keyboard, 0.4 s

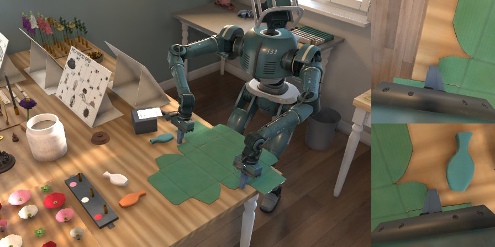R -29 1095 1422, -16 98 -14, -64 1 76, 0. L 231 1095 1122, -16 98 -14, -65 0 76, 0. Base. Camera 1109, 0 57 82, 100 0 0

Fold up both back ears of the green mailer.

R> d5 r5 s6 L> a6 r2 w6
